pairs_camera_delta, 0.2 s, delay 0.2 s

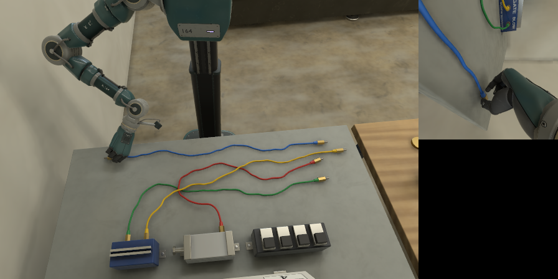R -370 64 1028, -65 44 62, 6 84 -53, 9, tips 16 30 124, 15 64 126, 6 43 74, -10 40 66, -21 39 60. Base. Camera 910, -4 -53 -85

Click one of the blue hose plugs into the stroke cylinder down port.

position x=+0 y=+5 z=+11 rotation rx=+0.0 ry=+0.0 rz=+0.0 grip=+1 thumb thumb_x=+0 thumb_y=+0 thumb_z=+0 index index_x=+0 index_y=+0 index_z=+0 middle middle_x=+0 middle_y=+0 middle_z=+0 ring ring_x=+0 ring_y=+0 ring_z=+0 little little_x=+1 little_y=+0 little_z=-1 | base forward=+0 left=+0 turn_left=+0.0
